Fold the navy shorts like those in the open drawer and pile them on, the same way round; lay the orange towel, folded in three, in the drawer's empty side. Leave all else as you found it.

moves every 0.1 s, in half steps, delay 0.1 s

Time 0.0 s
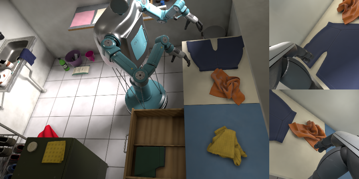C553 R516781498500600500591500458096t515488623i521606624m504606625e453745448 L550784581500600500409500542096t515512623i521394624m504394625e494783635

hold
R491498488502502501500
R475492471503506504500
R460488456504510505500
R453488447504512505500
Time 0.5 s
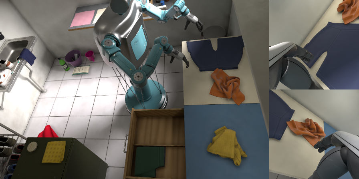C553 R511779493498600502589503455096t515488623i521606624m504606625e448745444 L550784582500600500409500542096t515512623i521394624m504394625e494783635

R449488443504512505500
R447486439505512507500
R444486436507512508500e433478459
R441484432507514508500
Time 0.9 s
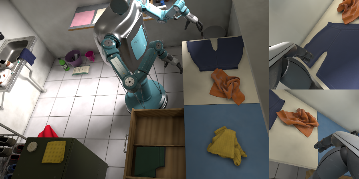C553 R500776480494600507584508447096t515488623i521606624m504606625e435742435 L550784582500600500409500542096t515512623i521394624m504394625e494783635

R439482428505516507500
R435484426504516509500
R434484425507514508500
R434482425507514508500
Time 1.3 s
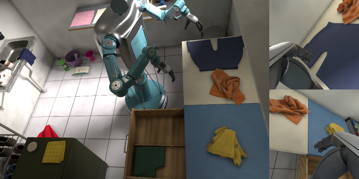C553 R486773465490599512577515438096t515488623i521606624m504606625e416737428 L550784582500600500409500542096t515512623i521394624m504394625e494783635

R433482423507516508500
R434482424507516508500
R434482424507516508500
R434482425506516510500
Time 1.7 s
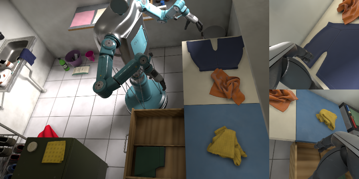C553 R471769449486597519569523431096t515488623i521606624m504606625e395729427 L550784581500600500409500542096t515512623i521394624m504394625e494783635

R435482426507516508500
R437484427507516508500
R440484431505514507500
R442486435505512507500
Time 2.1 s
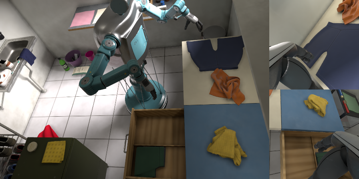C553 R459765435483596524560529426096t515488623i521606624m504606625e382722430 L550784582500600500409500542096t515512623i521394624m504394625e494783635

R447486439505512507500
R449486443505512507500
R453488447504512505500
R458490452503510504500e477492513
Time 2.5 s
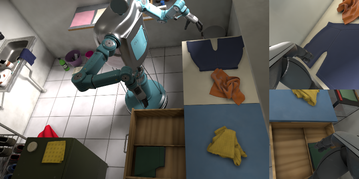C553 R447762422482593530551536422096t515488623i521606624m504606625e370716435 L550784581500600500409500542096t515512623i521394624m504394625e494783635

R471492466503508504500
R486496483501504503500
hold
hold
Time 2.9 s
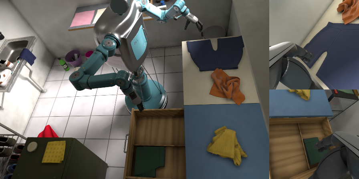C553 R442761417481593532547537420096t515488623i521606624m504606625e368715436 L550784582500600500409500542096t515512623i521394624m504394625e494783635

R501502498
R495514484500498500500
R490526467498496499500
R485534456498496499500
R485538448498496499500
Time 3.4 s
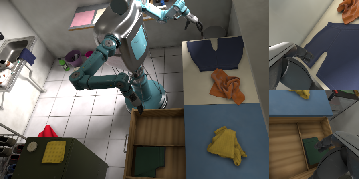C553 R441765412481593531549537421096t515488623i521606624m504606625e368715436 L550784582500600500409500542096t515512623i521394624m504394625e494783635

R483542443496494498500
R481544439496494498500
R480546437496494498500
R481550435496494498500
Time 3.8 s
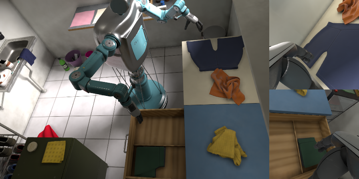C553 R437774400480594529552535422096t515488623i521606624m504606625e368716436 L550784582500600500409500542096t515512623i521394624m504394625e494783635

R480550432496494498500
R480550432496494498500
R479550434496494498500
R481550435496494498500
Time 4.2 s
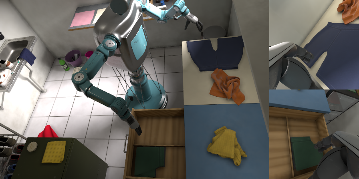C553 R433785385480594527556533424096t515488623i521606624m504606625e372719434 L550784581500600500409500542096t515512623i521394624m504394625e494783635

R481548435496494498500
R481546438496494498500
R481544442496494498500
R483540448496494498500
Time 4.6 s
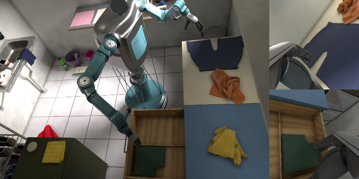C553 R429795372480595525560531427096t515488623i521606624m504606625e380725431 L550784581500600500409500542096t515512623i521394624m504394625e494783635

R485534453
R488530459497496501500
R493518476
hold
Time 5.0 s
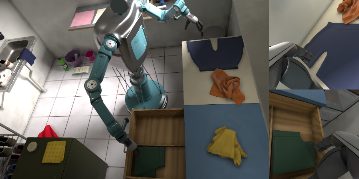C553 R426802362480595523563530429096t515488623i521606624m504606625e387730429 L550784581500600500409500542096t515512623i521394624m504394625e494783635

R500500500498500499500
R500500500
hold
R504498502t500501500 Lt500499500
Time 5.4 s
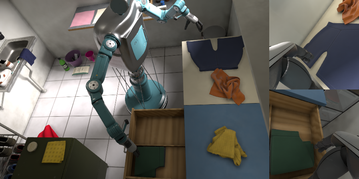C553 R425802362480596522563529428096t515488623i521606624m504606625e387730429 L550784582500600500409500542096t515512623i521394624m504394625e494783635

R514490517498498499500i500499500m500499500 L496502498i500501500m500501500
R525478534498496499500t500501501i500498501m500498500 L492502493t500498501i500502501m500502500
R533470545497496496500 L489502492
R538468548497496496500t500502501i500498501m500497500 L489502492t500498501i500502501m500503500
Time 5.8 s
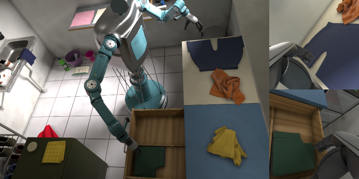C553 R429799367481596521565528429096t515489623i521604625m504605625e382726430 L549785581500600500409500542096t515511623i521396625m504395625e494783635

R539468550497494496500m500498500 L489504492
R539468553497494496500t500503501i500498501m500498500 L490504490t500497501i500503501m500502500
R542470557497494496500t500503501i500497501 L488504489t500495501
R543472560497494496500t500509502i500493501m500496500 L487502491t500489502i500506501m500503500
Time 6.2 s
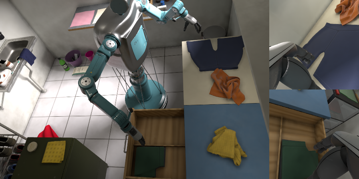C553 R437793376482597517568525431096t515491624i521602625m504603625e377723431 L547785579500600500409500542096t515509624i521398625m504397625e493784634

R546476561497494496500t500502500i500499500m500499500 L485502490t500499500i500502500m500503500
R547480564498494495500t500508502i500497501m500497501 L486504488t500493501i500503501m500504500
R548488567498494495500t500497499i500502499m500498500 L486504488t500503499i500498499m500502500
R550496568497492496500t500503500i500497500m500497500 L486504488t500498500i500502500m500502500
